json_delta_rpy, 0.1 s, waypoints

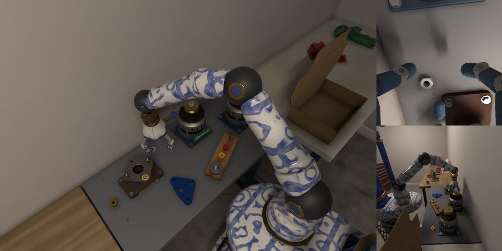R 588 76 55, -2 -7 -100, -76 65 -3, 68, tips 0 -43 147, 36 20 147, -36 21 147. Base. Camera 106 391 836, 45 -46 -77, -73 -69 -2

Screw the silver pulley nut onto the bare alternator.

{"arm": {"position": {"x": 7.3, "y": 6.9, "z": 0.0}, "rotation": {"roll": 1.5, "pitch": -0.2, "yaw": 1.0}, "grip": 0.37, "thumb": {"thumb_x": 0.0, "thumb_y": 8.2, "thumb_z": 0.0}, "index": {"index_x": -6.6, "index_y": -3.4, "index_z": 0.0}, "middle": {"middle_x": 6.1, "middle_y": -3.7, "middle_z": 0.0}}, "base": {"forward": 0.4, "left": 0.2, "turn_left": 0.0}}
